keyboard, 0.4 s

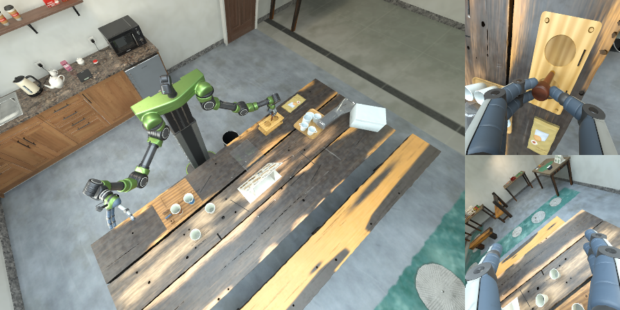R -645 1025 155, 37 51 -77, -91 37 -20, 126, tips 0 -75 146, 12 74 147, -12 74 147. L 317 1643 1319, 21 96 -19, -72 28 64, 18, tips 0 18 143, 12 -16 145, -12 -18 146. Base. Camera 1850, -6 89 46, 100 6 0

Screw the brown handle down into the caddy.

L> d2 e49 x15
